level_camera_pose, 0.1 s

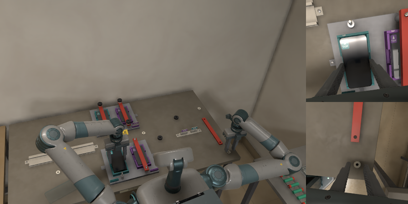R 528 1343 1163, 0 100 -1, 96 0 29, 38. L -135 1325 1045, 0 100 0, 94 0 33, 71. Base. Camera 1379, 3 65 76, 100 -5 0
R632836541500600499596500529038 L466831511500600500594500533071 B500500500

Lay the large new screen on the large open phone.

R632837541 L466832511500600500594500533066
